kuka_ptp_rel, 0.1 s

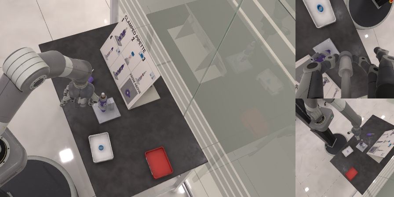R joints 17 32 24 122 -34 36 -114, 508 24 151, -1 0 -100, -63 78 0, 36, tips 0 -28 175, 30 95 176, 0 31 177, -30 95 176. Torso joints 812. Camera 128 -599 1555, 39 27 -88, 72 -69 11

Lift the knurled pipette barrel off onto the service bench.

PTP_REL {A1 -2.24, A2 2.60, A3 -2.23, A4 0.11, A5 -0.92, A6 -3.31, A7 3.86}
GRIP(21.4)
